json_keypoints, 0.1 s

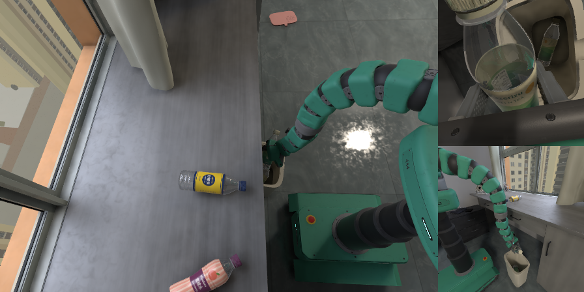R 423 -353 449, 29 -27 -92, -93 14 -34, 58. Camera 595 165 1576, 6 -43 -90, -100 -4 -5
{"arm": {"points": [388.0, -320.9, 559.3, 459.4, -358.5, 462.3, 387.3, -347.5, 436.0]}}

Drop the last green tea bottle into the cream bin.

{"arm": {"points": [388.3, -319.1, 555.4, 455.6, -355.7, 457.0, 392.4, -346.1, 433.7]}}
